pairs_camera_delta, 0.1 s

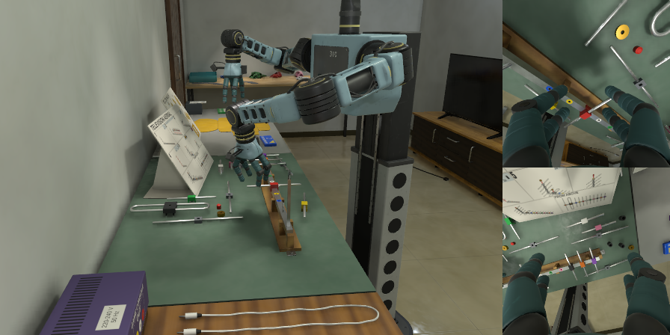R -68 -276 1619, 1 95 32, 23 -32 92, 112, tips 19 -66 131, 19 66 131, -19 66 131, -19 -66 131. L 7 31 1298, 17 86 48, -76 -20 62, 51, tips 18 34 131, 19 -34 131, -19 -33 131, -19 33 131. Base. Camera 579, -1 -94 -33

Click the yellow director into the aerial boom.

R: position x=+0 y=+0 z=+1 rotation rx=+0.0 ry=+0.0 rz=+0.1 index index_x=+0 index_y=+0 index_z=+0 middle middle_x=+0 middle_y=+0 middle_z=+0 ring ring_x=+0 ring_y=+0 ring_z=+0 | L: position x=+60 y=+3 z=+16 rotation rx=-0.2 ry=-11.3 rz=-4.0 grip=+1 thumb thumb_x=+0 thumb_y=+0 thumb_z=+0 index index_x=+0 index_y=+0 index_z=+0 middle middle_x=+0 middle_y=+0 middle_z=+0 ring ring_x=+0 ring_y=+0 ring_z=+0 | base forward=+0 left=+0 turn_left=+0.0
